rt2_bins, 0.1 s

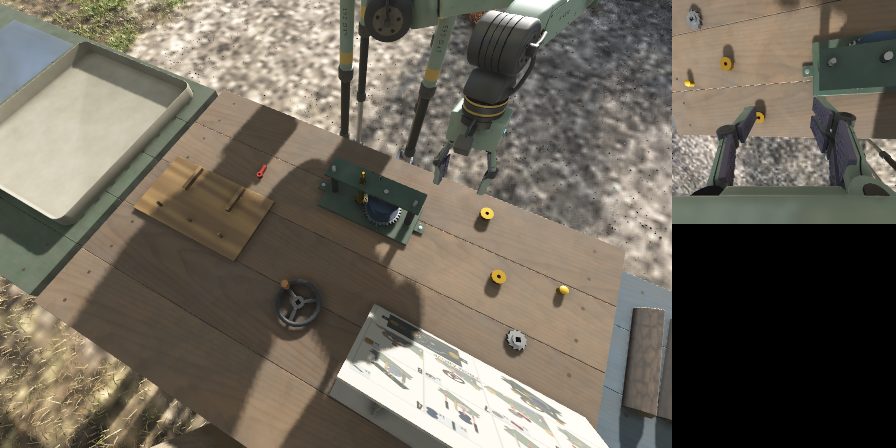R 600 239 966, 24 13 -96, -26 -95 -19, 70. Base. Camera 989 116 1496, -39 -14 -91, -29 96 -2

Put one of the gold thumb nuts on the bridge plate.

0 126 140 120 119 133 156 105 128 128 128
